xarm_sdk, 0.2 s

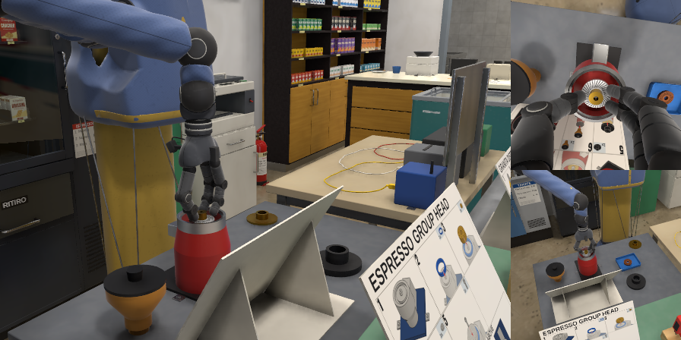R 727 -368 187, -1 0 -100, -24 97 0, 33, tips 0 -29 176, 15 27 178, -15 28 178. Base. Camera 1568 -1038 588, -68 68 -28, 71 71 0
arm.set_servo_cartesian([726.9, -368.3, 187.4, 179.7, -0.2, -166.2])
arm.set_gripper_position(187)
arm.move_thumb(0.0, -28.7, 176.4)
arm.move_index(15.2, 26.9, 178.3)
arm.move_middle(-15.2, 27.6, 178.3)
base.move(0.0, 0.0, 0.0)

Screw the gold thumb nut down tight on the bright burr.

arm.set_servo_cartesian([728.0, -368.6, 188.2, 179.7, -0.2, -142.2])
arm.set_gripper_position(185)
arm.move_thumb(0.0, -28.9, 176.4)
arm.move_index(15.2, 26.6, 178.4)
arm.move_middle(-15.2, 27.3, 178.2)
